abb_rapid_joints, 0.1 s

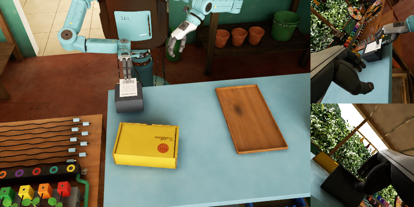R joints 78 17 -99 109 -32 -88 97, 581 15 938, 84 11 -53, 53 7 85, 23, tips 15 28 124, 21 65 125, 4 66 125. L joints 92 67 -61 113 94 -63 1, 518 233 1037, 12 -12 -99, -69 70 -17, 41, tips 15 -19 124, 21 -75 125, 4 -75 125. Torso joints 226. Base. Camera 1544 211 1796, -68 -6 -73, -4 100 -4
T_ROB_R: MoveAbsJ [77.8,17.4,-98.7,108.6,-31.7,-87.9,97.1], vmax, fine, tool0;
T_ROB_R: g_MoveTo 22.6;
T_ROB_R: Set_thumb [15.2,28.3,124.2];
T_ROB_R: Set_index [21.0,65.4,125.2];
T_ROB_R: Set_middle [4.2,66.4,125.1];
T_ROB_L: MoveAbsJ [92.4,67.2,-61.4,113.5,94.2,-63.0,1.1], vmax, fine, tool0;
T_ROB_L: g_MoveTo 41.4;
T_ROB_L: Set_thumb [15.2,-18.5,124.1];
T_ROB_L: Set_index [21.0,-74.9,125.1];
T_ROB_L: Set_middle [4.2,-74.9,125.2];
Set_torso [225.7];
Set_base [0.0,0.0,0.0];

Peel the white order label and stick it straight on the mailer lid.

T_ROB_R: MoveAbsJ [78.1,17.3,-98.5,107.7,-31.3,-87.1,97.4], vmax, fine, tool0;
T_ROB_R: g_MoveTo 20.7;
T_ROB_R: Set_thumb [15.2,28.7,124.1];
T_ROB_R: Set_index [21.0,65.3,125.1];
T_ROB_R: Set_middle [4.2,65.7,124.6];
T_ROB_L: MoveAbsJ [92.5,67.3,-61.4,113.5,94.2,-63.1,1.1], vmax, fine, tool0;
T_ROB_L: g_MoveTo 41.8;
T_ROB_L: Set_thumb [15.3,-18.1,124.2];
T_ROB_L: Set_index [20.9,-75.3,124.9];
T_ROB_L: Set_middle [4.1,-75.1,125.3];
Set_torso [224.9];
Set_base [0.1,0.0,0.0];
